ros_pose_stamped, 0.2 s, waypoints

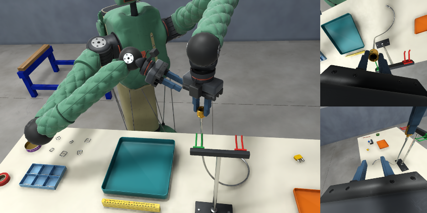R 694 -132 394, 69 58 -43, 66 -75 6, 40. L 872 -169 412, -1 0 -100, 94 33 -1, 27. Camera 1349 -545 930, -70 34 -63, 50 86 -9
right_pose: {position: {x: 0.6940, y: -0.1321, z: 0.3942}, orientation: {x: -0.786, y: -0.315, z: -0.506, w: 0.164}}
right_gripper: {position: 0.0398}
left_pose: {position: {x: 0.8723, y: -0.1686, z: 0.4124}, orientation: {x: -0.580, y: -0.815, z: 0.003, w: 0.002}}
left_gripper: {position: 0.0271}

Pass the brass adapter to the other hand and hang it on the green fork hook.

right_pose: {position: {x: 0.6943, y: -0.1320, z: 0.3947}, orientation: {x: -0.786, y: -0.320, z: -0.504, w: 0.164}}
left_pose: {position: {x: 0.8748, y: -0.1802, z: 0.4120}, orientation: {x: -0.569, y: -0.823, z: -0.001, w: 0.002}}
left_gripper: {position: 0.0002}
